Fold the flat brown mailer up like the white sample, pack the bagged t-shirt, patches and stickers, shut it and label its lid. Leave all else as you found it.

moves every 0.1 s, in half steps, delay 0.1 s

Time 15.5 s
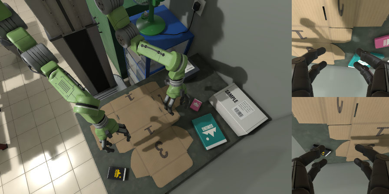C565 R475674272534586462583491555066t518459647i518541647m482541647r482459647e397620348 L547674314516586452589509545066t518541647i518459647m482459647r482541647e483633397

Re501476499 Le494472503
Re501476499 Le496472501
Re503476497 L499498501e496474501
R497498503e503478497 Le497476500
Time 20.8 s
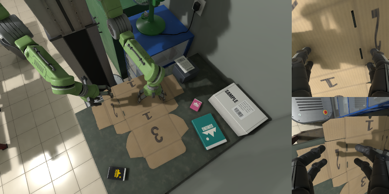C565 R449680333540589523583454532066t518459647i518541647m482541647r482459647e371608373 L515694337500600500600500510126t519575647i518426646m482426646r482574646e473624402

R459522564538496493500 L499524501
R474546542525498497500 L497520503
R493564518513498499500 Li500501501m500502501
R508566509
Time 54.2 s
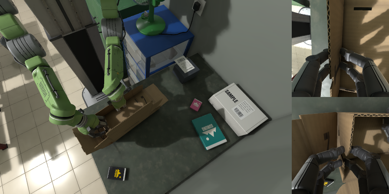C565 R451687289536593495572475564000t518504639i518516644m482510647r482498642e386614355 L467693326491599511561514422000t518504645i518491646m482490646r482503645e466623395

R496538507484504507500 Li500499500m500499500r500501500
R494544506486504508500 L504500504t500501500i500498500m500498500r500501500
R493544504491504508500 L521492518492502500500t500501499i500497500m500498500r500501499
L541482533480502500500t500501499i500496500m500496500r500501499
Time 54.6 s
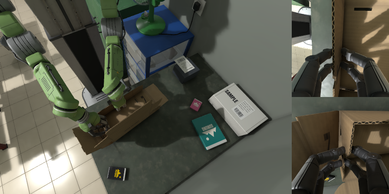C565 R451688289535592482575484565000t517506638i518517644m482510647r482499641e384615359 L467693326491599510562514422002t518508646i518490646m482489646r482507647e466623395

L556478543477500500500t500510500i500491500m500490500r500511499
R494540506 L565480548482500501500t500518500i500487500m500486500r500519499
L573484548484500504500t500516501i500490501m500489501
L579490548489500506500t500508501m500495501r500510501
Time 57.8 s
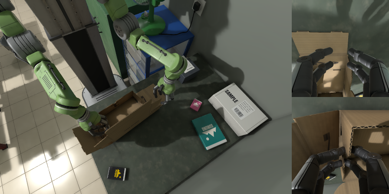C565 R452688289534592480575486564000t517506637i518518644m482511646r482499641e384615360 L530685331486597481561494421034t518525646i518475646m482476647r482524647e484621396

L443508497
L446504525499500499500
L445504532496500496500
L443504522493500493500
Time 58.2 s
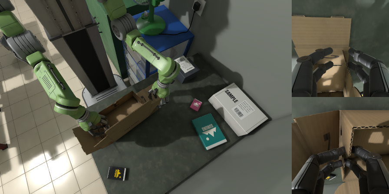C565 R452688289534592480575486564000t517506637i518518644m482511646r482499640e384615360 L521686330488597481561493421034t518525646i518475646m482476647r482526647e478623399

L438508508490500490500
L435508491487500487500r500497499
L438508474486500486500
L445506462486500483500r500496499
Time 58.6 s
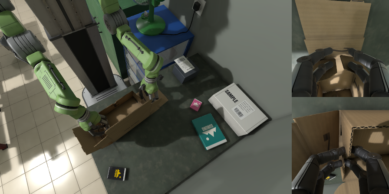C565 R452688289534592480575486564000t517506637i518518644m482511646r482499640e384615360 L508687332495596474560482422034t518525646i518475646m482476647r482526647e467625411

L456506450486500483500
L468506442486500486500
L482508439492498489500
L493506445494498491500
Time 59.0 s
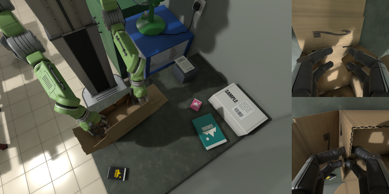C565 R452688289534592480575486564000t517506637i518518644m482511646r482499640e384615359 L498687323507593464557467425034t518525646i518475646m482476647r482523646e464626416

L500502463r500501500
Lr500502501
hold
Lm500499500r500503501
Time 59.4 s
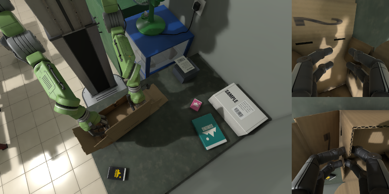C565 R452688289534592480575486564000t517506637i518518644m482511646r482499640e384615360 L497688316511592461557462427034t518525646i518475646m482476647r482522646e466626412

hold
hold
L503506494r500502500
L504508493r500502500
Lr500502500
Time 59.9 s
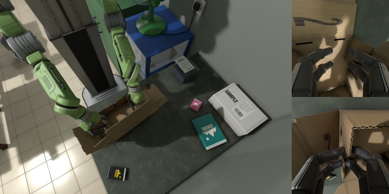C565 R452688289534592480575486564000t517506637i518518644m482511646r482499640e384615360 L497688316511592461557462427034t518525646i518475646m482475647r482524647e466626412

hold
L503504494
hold
hold
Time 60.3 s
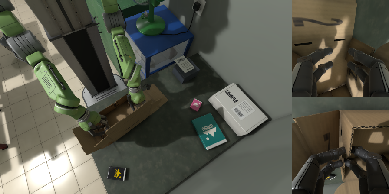C565 R452688289534592480575486564000t517506637i518518644m482511646r482499640e384615360 L497688316511592461557462427034t518525646i518475646m482475647r482525647e466626412

R494528503 L504484513503482508500
R496516501 L506464528506464520500
R497506500 L506450525506452525500
R499496499 L507446513506446525500
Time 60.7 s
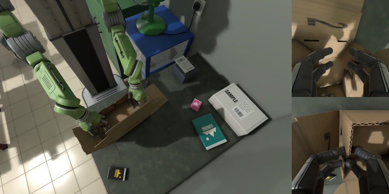C565 R451687288533592481575486564000t517506638i518518644m482510646r482499641e384615359 L498683320508593465572470437034t518525646i518475646m482475647r482525647e465626413

R500496500 L506454506504442521500r500499500e507494484
R500498500 L503468508503442520500r500499500e504496490
L501480510500440517500e501496496
L501490510500438514500m500501500
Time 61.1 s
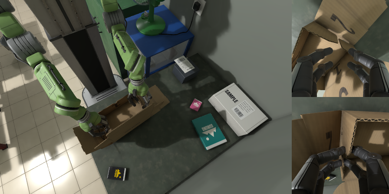C565 R452687288532593482575486564000t518506638i518518644m482510647r482499642e384615359 L499675321507595470595484473034t518525646i518475646m482475647r482525647e466624411

L501498513500438511500
L501500510499440510500
L503504508497440508500
L503506508499442510500
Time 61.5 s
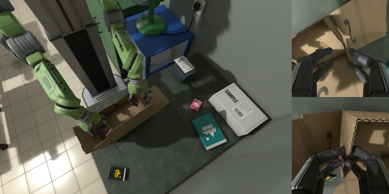C565 R451687288532593482575487564000t518506638i518518644m482510647r482499642e384615359 L500674323512596474598493518034t518525646i518475646m482476647r482525647e466623412

L503508508499446510500
L500510508499452507500
L500522508499462504500
L500536506499474504500
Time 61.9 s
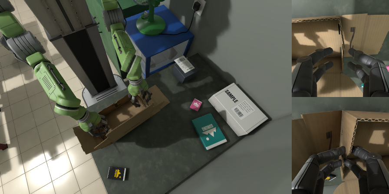C565 R451687288532593482575487564000t518506638i518518644m482510647r482499642e384615359 L501677325516596478584499554034t518525646i518475646m482476647r482525647e466623411

L500548503499486501500
L499550501
L499532501
hold
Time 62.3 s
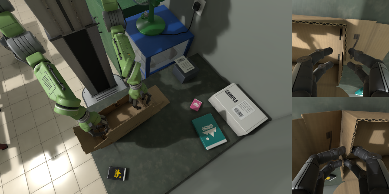C565 R451687288532593482575487564000t518506638i518518644m482510647r482499642e384615359 L501686325516596479579500561034t518525646i518475646m482476647r482525647e466624412

hold
hold
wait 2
L499498504
R499502501 L497496506
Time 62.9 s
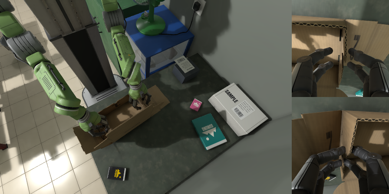C565 R451687288532593482575487564000t518506638i518518644m482510647r482499642e384615359 L501687326516596479579500561034t518525646i518475646m482476647r482525647e466624412

hold
hold
hold
L503506497500502500500t500497500i500503500m500504500r500497500
L507512496500504500500t500495500i500504500m500505500r500495500
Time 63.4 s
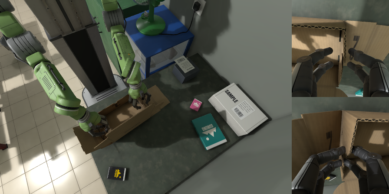C565 R451687288532593482575487564000t518506638i518518644m482510647r482499642e384615359 L500686326516596479579500561034t518525646i518475646m482476647r482525647e466624412

L509514494500506500500i500504500m500505500r500495500
L509514494500506500500t500495500i500504500m500505500r500495500
Lt500495500i500504500m500505500r500495500
L500502500t500495500i500504500m500505500r500495500
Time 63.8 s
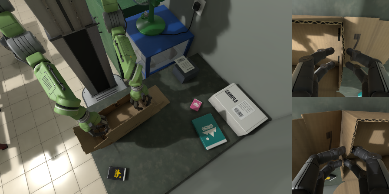C565 R451687288532593482575487564000t518506638i518518644m482510647r482499642e384615359 L502689324515596479581500558025t518520646i518479646m482481647r482520647e466624410

Lt500495500i500504500m500505500r500495500
Lt500495500i500504500m500505500r500495500
Lt500495500i500504500m500505500r500495500
Lt500495500i500504500m500505500r500495500
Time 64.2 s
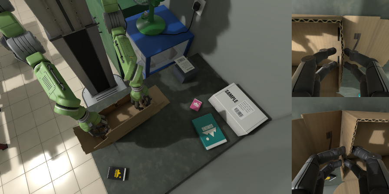C565 R451687288532593482575487564000t518506638i518518644m482510647r482499642e384615359 L502690324516596479582500558014t518513647i518484646m482487647r482514647e466625410

Lt500495500i500504500m500505500r500495500
Lt500495500i500504500m500505500r500495500
Lt500495500i500505500m500505500r500495500
Li500505500m500501500r500499500
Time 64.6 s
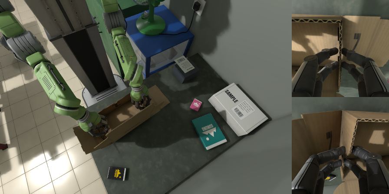C565 R451687288532593482575487564000t518506638i518518644m482510647r482499642e384615359 L502690324516596479582500558004t518508647i518488646m482492647r482509647e466625410

Lt500499500i500501500m500502499r500498499
Lt500495497i500507496m500510495r500490495
R499500501t500513489i500480492m500463476r500530478 Lt500490494i500514492m500517491r500482491
R499496501t500505497i500493498m500486494r500512494 Lt500486493i500519490m500522489r500478489
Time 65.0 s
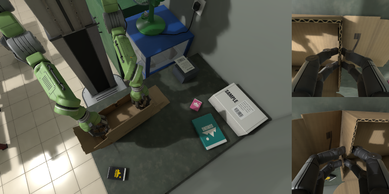C565 R451687288532593482575487564000t518506638i518518644m482510647r482499642e384615359 L502690324515596479582500558000t518506647i518490646m482493647r482508647e466625410

R499492501t500499500i500500501m500500501r500500501 Lm500521489
R500490500t500499500i500501500m500501500r500499500 Lr500480490
R501484501t500498500i500501500m500501500r500498500 Lt500488494
R503464503499502501500i500502499m500501498r500498499
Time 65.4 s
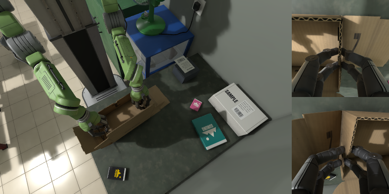C565 R451686288531593482576487564000t518504639i518520645m482513648r482497643e384614359 L502690324515596479582500558000t518504646i518491646m482494646r482507646e466625410

R503444503500502506500t500491502i500506500m500506499r500492501
R496438499507506516500t500480505i500512501m500513498r500482502 L500504503
R482444490514510523500t500478506i500511502m500511500r500483503 L500506503
R460444472517504503500t500483505i500507502r500487503 L499506501
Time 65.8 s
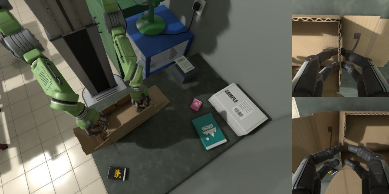C565 R451675288524596484579491561021t518490642i518527645m482520646r482486644e385611358 L502690324516596478582500558000t518504646i518491646m482494646r482507646e466625410

R439446456518496479500t500490503i500501501r500493502 L499506501
R424454449518492468500i500498500
R420466445518490468500i500496500
R418490440517490472500i500496500
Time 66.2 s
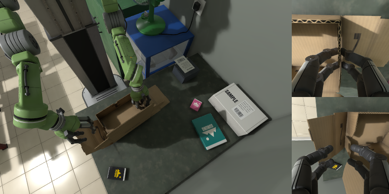C565 R438664279538592497574471561037t518477646i518530646m482525647r482476646e385607353 L502690324516596478582500558000t518504646i518491646m482494646r482507646e466625410

R422512439516492476500t500499501i500495500
R428532445516494479500i500496500
R437548450514494480500
R462566470513494482500
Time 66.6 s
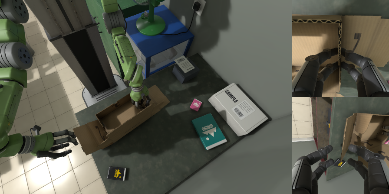C565 R422668267554583511563451560034t518476647i518525646m482525647r482476646e382606339 L502690324516596478582500558000t518504646i518491646m482494646r482507646e466625410

R489574491511496486500
R514556511507498490500
R534528526504498493500
R547496535
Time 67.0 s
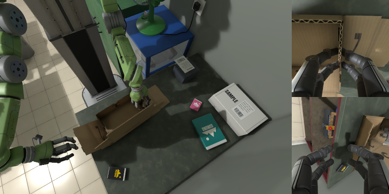C565 R420681266563575519555440558033t518476647i518525646m482525647r482476646e380608327 L502690324516596478582500558000t518504646i518491646m482494646r482507646e466625410

R549472538
R547458535497502503500
R545454534499502504500
R545454534499500504500
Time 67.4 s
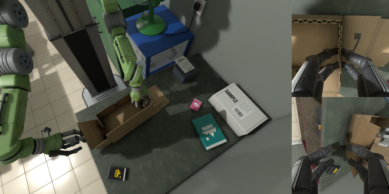C565 R430675273562576519555441558033t518476647i518524646m482525647r482476646e383609334 L502690324516596478582500558000t518504646i518491646m482494646r482507646e466625410

R548460534496500504500
R551466537496502504500
R552474538496502504500 L499508501
R544484533494502506500 L496528499
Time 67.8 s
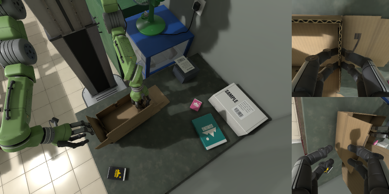C565 R441667280559579516558444559032t518476647i518524646m482525647r482476646e385608343 L502690324516596478582500558000t518504646i518491646m482494646r482507646e466625410

R534492526493502507500 L492548497
R531500520489504508500 L494546500
R535506516487506510500
R535514513486506511500
